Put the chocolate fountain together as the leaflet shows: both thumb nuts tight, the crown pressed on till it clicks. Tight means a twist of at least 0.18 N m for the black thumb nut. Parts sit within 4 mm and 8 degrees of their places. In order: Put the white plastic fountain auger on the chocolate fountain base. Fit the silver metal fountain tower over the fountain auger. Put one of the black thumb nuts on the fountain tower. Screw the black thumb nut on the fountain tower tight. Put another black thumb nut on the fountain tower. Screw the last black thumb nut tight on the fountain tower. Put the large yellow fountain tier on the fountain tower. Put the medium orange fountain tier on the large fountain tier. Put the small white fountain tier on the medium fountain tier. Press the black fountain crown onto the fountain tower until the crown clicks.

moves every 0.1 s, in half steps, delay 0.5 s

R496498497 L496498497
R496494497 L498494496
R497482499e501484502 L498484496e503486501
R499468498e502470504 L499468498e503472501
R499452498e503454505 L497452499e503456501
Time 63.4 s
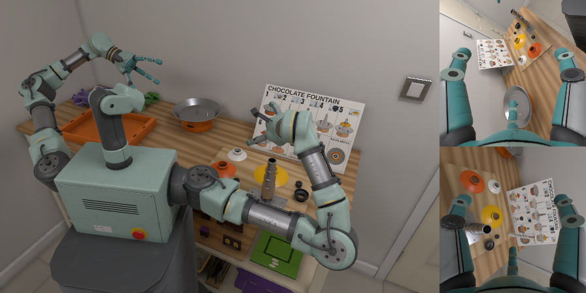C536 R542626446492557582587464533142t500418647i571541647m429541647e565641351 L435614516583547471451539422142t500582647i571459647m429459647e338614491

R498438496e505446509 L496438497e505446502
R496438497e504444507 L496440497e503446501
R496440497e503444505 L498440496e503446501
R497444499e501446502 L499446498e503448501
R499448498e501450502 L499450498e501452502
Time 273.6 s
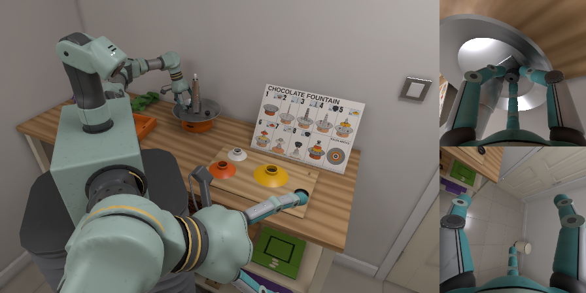C536 R518593319569557544569464438142t500418647i571541647m429541647e444607255 L458680585524597490409526533029t500523646i519488646m480490647e399615538

Lt500501500i501499500
Li501499500
Lt500495500i497501500m504502500
L499498498502508499500t500495500i496501500
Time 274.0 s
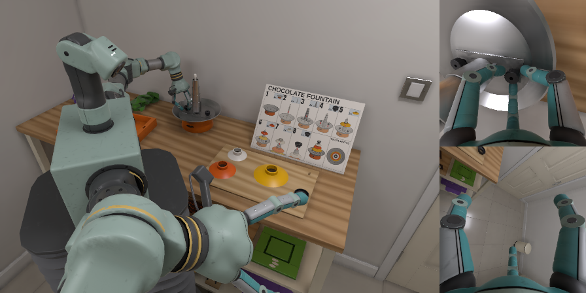C536 R518593319569557544569464438142t500418647i571541647m429541647e444607255 L458680585524597489405521479032t500524646i521488646m478488647e399615538

L499498498505520497500t500495500i496501500m505503500
L499498498514558492500t500495500i496502500m505503500
L499496498524596489500t500499500i496502500
L497496499531624485500t500492496i491506495m509505495
L499498498533632484500t500485492i483511489m518510488
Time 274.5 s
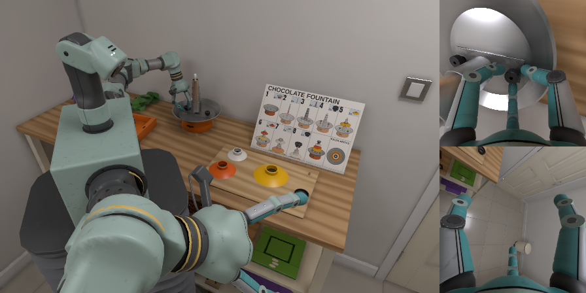C536 R518593319569557544569464438142t500418647i571541647m429541647e444607255 L458680585524597489405521478030t500522647i520489646m480488647e399615538

L497498499533628484500t500484491i482512488m520510487
L499496498529616486500t500486493i484511490m518510489
L499494498522580490500t500485493i484511490m520510488
Lt500484492i483513489m522511486
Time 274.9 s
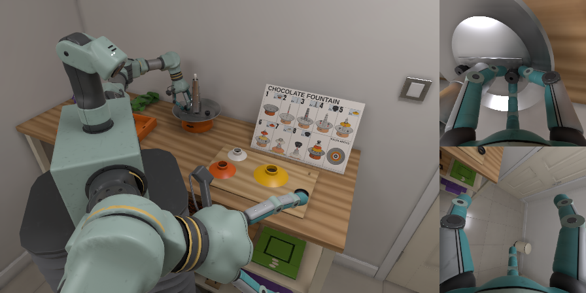C536 R518593319569557544569464438142t500418647i571541647m429541647e444607255 L458680585524596489405525517023t500520647i517490647m483491647e399616538

Lm523511485
hold
hold
L497494499497492499500t500487494i487510493m518509490
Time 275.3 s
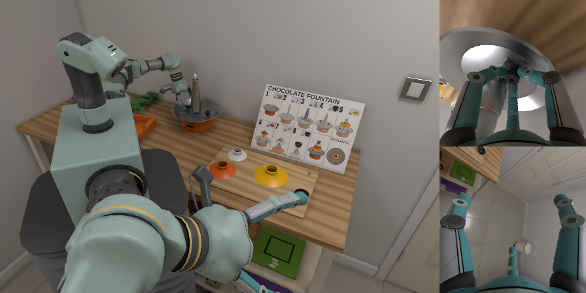C536 R518593319569557544569464438142t500418647i571541647m429541647e444607255 L458681585523597489444523579020t500518646i514490645m484492646e399616538

L497494499496480500500t500496498i495503498m506503497
L497494499487442505500t500501500i501500500m499500500
L499494498478404510500t500502500i501499500m498499500
L499496498469376515500t500503500i502498500m497499500
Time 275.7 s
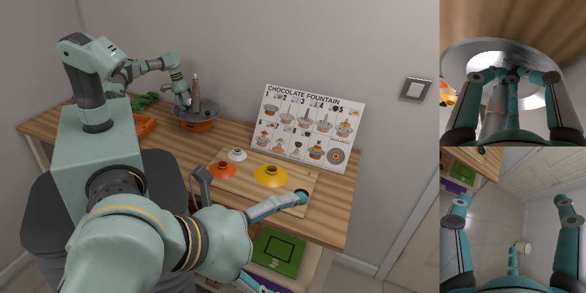C536 R518593319569557544569464438142t500418647i571541647m429541647e444607255 L458681585523597489453521586020t500518646i514490645m484492646e399616538

L499498498467368514500t500503500i501498500
L499498498467372514500
L499498498471384514500m498499500
L499496498480420509500t500501500i501500500
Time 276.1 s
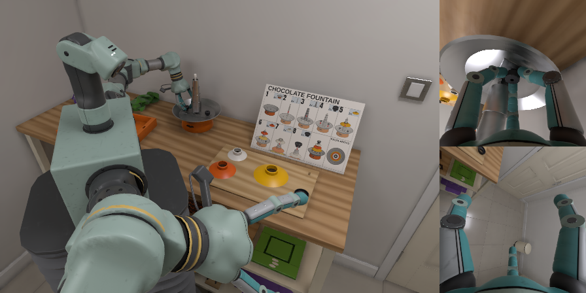C536 R518593319569557544569464438142t500418647i571541647m429541647e444607255 L458680585524597489437524574023t500519646i516490645m482490647e398615538

L499498498491458505500
Lt500501500i502500500m499499499
Li501499501m499499500
Li501498501
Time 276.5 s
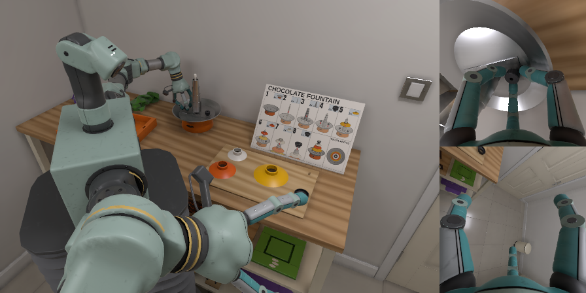C536 R518593319569557544569464438142t500418647i571541647m429541647e444607255 L458680585524596489403525505028t500522646i518488645m480490647e399616538

L499496498500502500500t500497500i499500501m504501500
L499496498502508499500t500497501i497501501m505502500
L499496498505520497500t500497501i497502501
L499498498514558492500t500496500i496502500m504503500
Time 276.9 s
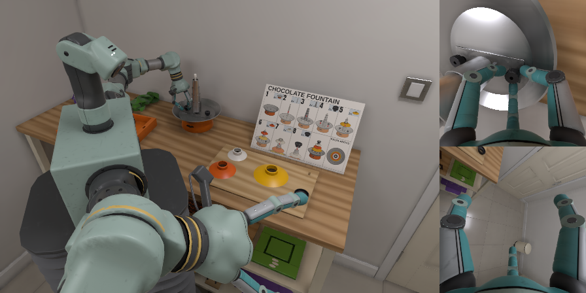C536 R518593319569557544569464438142t500418647i571541647m429541647e444607255 L458680585524597490405521478031t500523646i519489645m479489646e399615538

L499498498524596489500t500496499i495503498m505503498
L499498498531624485500t500490495i487508493m512507493
L499498498533632486500t500487493i484511490m517509490
L497496499533628484500t500487493
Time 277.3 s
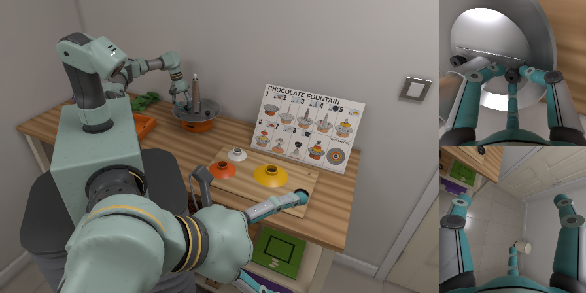C536 R518593319569557544569464438142t500418647i571541647m429541647e444607255 L458680585524596489404522482026t500521647i518489647m482490647e399615538

L497496499529616486500t500490495i487509492m514507492
L497494499520580491500t500489495i487510492m516508491
Lt500487494i485511491m518509489
Li487511493m518509490
